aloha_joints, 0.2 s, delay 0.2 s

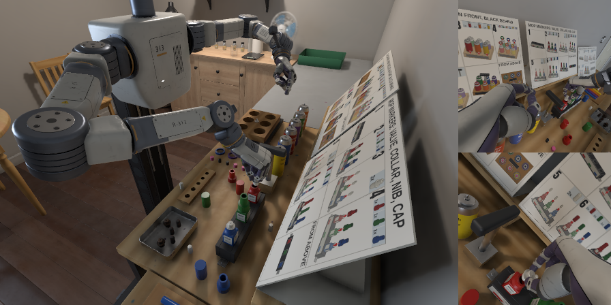R joints 82 53 -97 121 43 -61 66, 522 -157 139, 3 1 -100, 97 26 3, 2, tips 15 35 125, 16 60 126, 7 45 64, -10 42 58, -22 42 52. L joints 91 76 -95 121 121 -33 23, 455 154 284, -26 -72 -64, -94 34 0, 0, tips 33 -78 95, 28 -110 121, 5 -40 64, -9 -38 59, -22 -37 55. Torso joints 780. Base. Camera 684 -635 601, -37 71 -60, 89 46 -1
[1.581, 1.327, -1.656, 2.111, 2.116, -0.579, 0.409, 0.00, 0.033, -0.078, 0.095, 0.028, -0.110, 0.121, 0.005, -0.040, 0.064, -0.009, -0.038, 0.059, -0.022, -0.037, 0.055, 1.426, 0.928, -1.694, 2.104, 0.757, -1.061, 1.150, 0.02, 0.015, 0.035, 0.125, 0.016, 0.060, 0.126, 0.007, 0.045, 0.064, -0.010, 0.042, 0.058, -0.022, 0.042, 0.052, 0.780, 0.000, 0.000, 0.000]

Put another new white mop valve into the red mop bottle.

[1.580, 1.327, -1.656, 2.110, 2.117, -0.579, 0.408, 0.00, 0.033, -0.078, 0.095, 0.028, -0.111, 0.121, 0.005, -0.041, 0.064, -0.010, -0.038, 0.058, -0.022, -0.037, 0.054, 1.404, 0.932, -1.700, 2.104, 0.729, -1.050, 1.159, 0.01, 0.016, 0.044, 0.122, 0.017, 0.052, 0.123, 0.007, 0.045, 0.064, -0.010, 0.041, 0.058, -0.021, 0.042, 0.052, 0.780, 0.000, 0.000, 0.000]
